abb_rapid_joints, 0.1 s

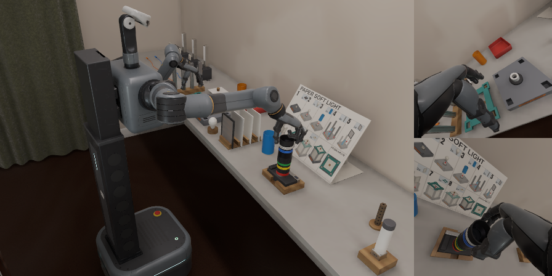R joints 90 134 -99 125 79 -50 41, 435 -552 205, -1 0 -100, 91 -41 -1, 62, tips 17 7 124, 27 86 125, 6 86 125, -13 41 64. L joints 14 21 -11 143 14 -115 29, 457 207 169, 0 0 -100, -100 0 0, 96, tips 17 13 122, 29 -106 123, 6 -107 125, -18 -107 121. Torso joints 591. Base. Camera -453 -1362 902, 47 72 -51, 84 -54 0
T_ROB_R: MoveAbsJ [89.6,133.9,-99.2,125.5,78.5,-49.9,41.0], vmax, fine, tool0;
T_ROB_R: g_MoveTo 61.8;
T_ROB_R: Set_thumb [16.6,7.5,123.5];
T_ROB_R: Set_index [27.1,85.8,124.6];
T_ROB_R: Set_middle [5.6,85.7,124.5];
T_ROB_R: Set_ring [-13.2,40.6,63.8];
T_ROB_L: MoveAbsJ [14.3,21.4,-11.2,143.1,14.0,-115.3,28.9], vmax, fine, tool0;
T_ROB_L: g_MoveTo 96.0;
T_ROB_L: Set_thumb [16.9,12.7,122.0];
T_ROB_L: Set_index [29.1,-106.0,123.5];
T_ROB_L: Set_middle [5.6,-106.9,124.6];
T_ROB_L: Set_ring [-18.0,-107.0,121.0];
Set_torso [591.4];
Set_base [0.0,0.0,0.0];

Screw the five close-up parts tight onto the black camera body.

T_ROB_R: MoveAbsJ [93.5,133.4,-99.9,118.5,100.1,-47.3,4.7], vmax, fine, tool0;
T_ROB_R: g_MoveTo 61.4;
T_ROB_R: Set_thumb [16.6,7.9,123.5];
T_ROB_R: Set_index [26.7,85.4,124.6];
T_ROB_R: Set_middle [5.6,85.9,124.5];
T_ROB_R: Set_ring [-13.3,40.0,66.6];
T_ROB_L: MoveAbsJ [14.3,21.4,-11.3,143.2,14.0,-115.3,28.9], vmax, fine, tool0;
